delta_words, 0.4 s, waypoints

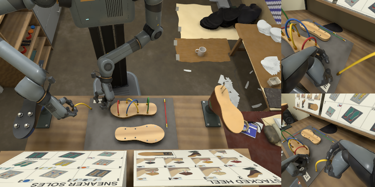R -292 839 386, 41 80 44, 41 27 -87, 0, tips 17 36 108, 24 52 110, 6 45 64, -14 43 57. L -203 952 457, -61 70 -38, -73 -30 62, 7, tips 17 -30 107, 25 -62 108, 6 -44 75, -13 -40 67. Base. Camera 998, 2 87 49, 100 -3 0

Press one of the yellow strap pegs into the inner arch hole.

R right 0t501508496i499493495m500500500r500500500 L left 22 down 11 near 8 tipaway 8 tipright 2t500500500i500500500m500500500r500500500
